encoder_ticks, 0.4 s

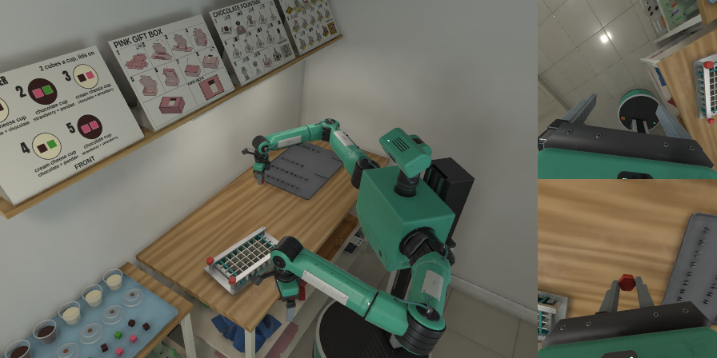R joints 97 91 -96 104 -90 90 -136, 450 -588 133, 0 0 -100, -52 -85 0, 29. L joints 118 48 -101 96 -71 98 -132, 587 273 320, 0 0 -100, 0 -100 0, 110. Torso joints 564. Base. Camera 841 994 1329, -21 -78 -59, -97 25 2
3147,3085,950,3232,1022,3074,503,29,3386,2589,901,3136,1244,3162,543,110,564,0,0,2048

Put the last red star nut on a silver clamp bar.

3207,3007,880,3324,1035,3055,616,0,3383,2590,905,3137,1242,3163,544,110,564,0,0,2048
